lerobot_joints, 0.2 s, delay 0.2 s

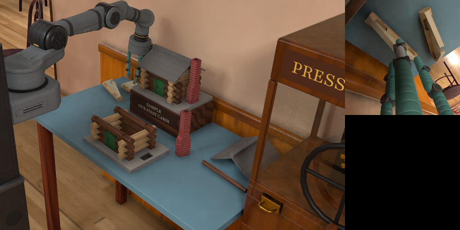R joints -25 19 80 34 -12 78 69, 713 172 101, -1 16 -99, -100 -2 1, 47. Torso joints 860. Base. Camera -585 -1221 997, 65 57 -50, 69 -73 7
{"j1.pos": -25.2, "j2.pos": 18.9, "j3.pos": 79.8, "j4.pos": 33.8, "j5.pos": -12.0, "j6.pos": 78.3, "j7.pos": 69.1, "grip.pos": 37, "t1.pos": 860.3, "forward.pos": 0.0, "left.pos": 0.0, "turn_left.pos": 0.0}

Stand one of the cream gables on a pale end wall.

{"j1.pos": -24.6, "j2.pos": 18.4, "j3.pos": 82.1, "j4.pos": 32.7, "j5.pos": -10.9, "j6.pos": 76.5, "j7.pos": 69.1, "grip.pos": 37, "t1.pos": 860.3, "forward.pos": 0.0, "left.pos": 0.1, "turn_left.pos": 0.0}
